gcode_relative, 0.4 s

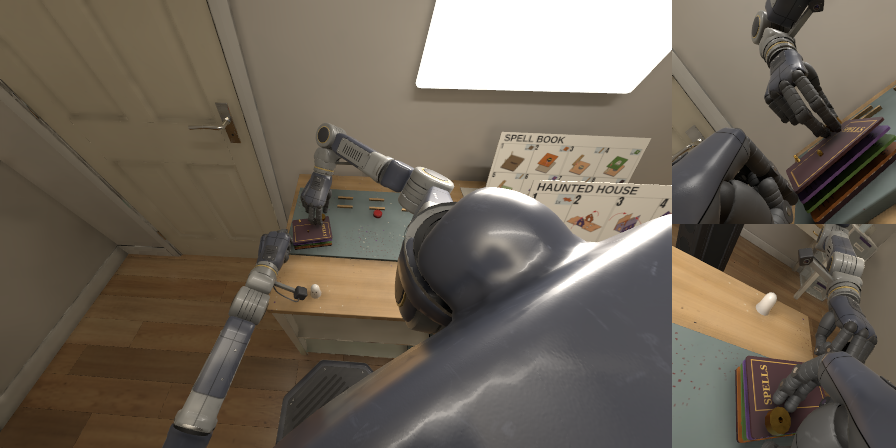R 476 -328 71, 0 0 -100, -41 91 0, 35, tips 15 22 125, 24 72 126, 7 72 125, -10 40 66, -21 39 60. L 471 -199 51, 43 -51 -74, -48 57 -67, 0, tips 21 -44 80, 17 -47 124, 6 -43 74, -10 -40 66, -22 -39 60. Base. Head -41 52. Camera 91 -51 627, 46 -41 -79, -66 -75 0

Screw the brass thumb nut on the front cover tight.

T1 G91 G1 X-0.8 Y-1.3 Z0.5 A0.0 B0.0 C0.0 S25.0
T1 M100 (thumb) -0.1 6.0 0.0
T1 M100 (index) 0.0 -5.9 0.0
T1 M100 (middle) 0.0 -4.9 0.0
T2 G91 G1 X0.0 Y0.0 Z0.0 A0.0 B0.0 C0.0 S0.2
T2 M100 (index) 0.7 1.3 -0.6
